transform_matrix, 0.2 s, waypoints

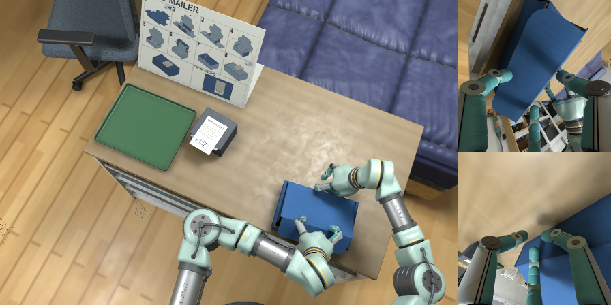R 658 -115 801, 6 42 -91, -99 -5 -9, 25, tips 0 -20 147, 18 11 147, -18 10 147. L 490 -91 880, 58 -10 -81, 52 81 27, 78, tips 0 47 147, 42 -24 147, -40 -23 146. Base. Camera 267 112 2052, 33 7 -94, 19 -98 0
right matrix: 0.079 -0.995 0.063 0.658 -0.906 -0.046 0.420 -0.115 -0.415 -0.091 -0.905 0.801; gripper: 0.025; thumb: 0.000 -0.020 0.147; index: 0.018 0.011 0.147; middle: -0.018 0.010 0.147
left matrix: -0.629 0.521 0.577 0.490 0.579 0.809 -0.099 -0.091 -0.518 0.272 -0.811 0.880; gripper: 0.078; thumb: 0.000 0.047 0.147; index: 0.042 -0.024 0.147; middle: -0.040 -0.023 0.146
base: 0.000 0.000 0.000

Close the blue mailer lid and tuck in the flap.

right matrix: 0.081 -0.995 0.063 0.658 -0.907 -0.047 0.419 -0.114 -0.414 -0.091 -0.906 0.802; thumb: 0.000 -0.020 0.146; index: 0.018 0.010 0.147; middle: -0.017 0.011 0.147
left matrix: -0.585 0.498 0.640 0.498 0.574 0.812 -0.107 -0.092 -0.573 0.305 -0.761 0.878; gripper: 0.077; index: 0.040 -0.023 0.146; middle: -0.040 -0.024 0.146
